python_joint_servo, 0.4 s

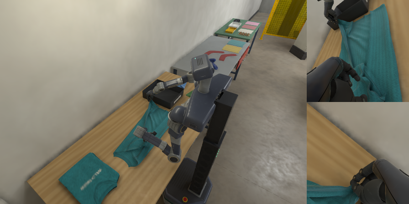R joints 46 76 -104 82 47 -49 55, 599 -218 879, 0 0 -100, 100 0 0, 0, tips 20 51 121, 26 58 127, 5 39 118, -10 43 56, -22 41 51. L joints 74 5 -53 116 43 -107 -64, 353 203 886, 0 0 -100, -49 87 0, 19, tips 15 -23 125, 15 -71 125, 6 -44 74, -10 -40 66, -21 -39 59. Torso joints 610. Base. Camera -198 873 1987, 44 -63 -64, -82 -57 0
right.servo_j([0.795, 1.330, -1.816, 1.427, 0.815, -0.848, 0.963])
right.gripper.move(0.000)
right.move_thumb(0.020, 0.051, 0.121)
right.move_index(0.026, 0.058, 0.127)
right.move_middle(0.005, 0.039, 0.118)
right.move_ring(-0.010, 0.043, 0.056)
right.move_little(-0.022, 0.041, 0.051)
left.servo_j([1.296, 0.083, -0.923, 2.030, 0.742, -1.867, -1.121])
left.gripper.move(0.019)
left.move_thumb(0.015, -0.023, 0.125)
left.move_index(0.015, -0.071, 0.125)
left.move_middle(0.006, -0.044, 0.074)
left.move_ring(-0.010, -0.040, 0.066)
left.move_little(-0.021, -0.039, 0.059)
torso.move(0.610)
base.move(0.000, 0.000, 0.000)

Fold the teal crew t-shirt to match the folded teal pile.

right.servo_j([0.776, 1.323, -1.812, 1.388, 0.820, -0.832, 0.950])
right.move_thumb(0.021, 0.078, 0.103)
right.move_index(0.018, 0.033, 0.116)
right.move_middle(0.005, 0.037, 0.116)
right.move_ring(-0.011, 0.043, 0.056)
right.move_little(-0.021, 0.041, 0.051)
left.servo_j([1.296, 0.082, -0.923, 2.030, 0.741, -1.867, -1.123])
left.move_thumb(0.015, -0.024, 0.125)
left.move_index(0.015, -0.070, 0.125)
left.move_middle(0.006, -0.043, 0.074)
left.move_ring(-0.010, -0.041, 0.066)
